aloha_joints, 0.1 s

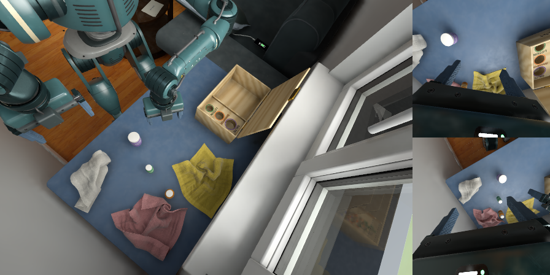R joints -25 127 39 114 -56 84 -137, 379 -278 1097, 0 0 -100, 0 100 0, 110. L joints 91 6 -89 82 90 -91 54, 451 -43 956, 0 1 -100, 38 92 1, 89. Torso joints 378. Base. Camera 690 -195 1576, -15 33 -93, 64 75 17
[1.583, 0.108, -1.554, 1.440, 1.575, -1.597, 0.937, 0.81, -0.430, 2.221, 0.676, 1.994, -0.981, 1.461, -2.397, 1.00, 0.378, 0.000, 0.000, 0.000]

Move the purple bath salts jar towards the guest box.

[1.548, 0.010, -1.571, 1.412, 1.543, -1.573, 0.929, 0.78, -0.430, 2.220, 0.676, 1.995, -0.981, 1.460, -2.397, 1.00, 0.379, 0.000, 0.000, 0.000]
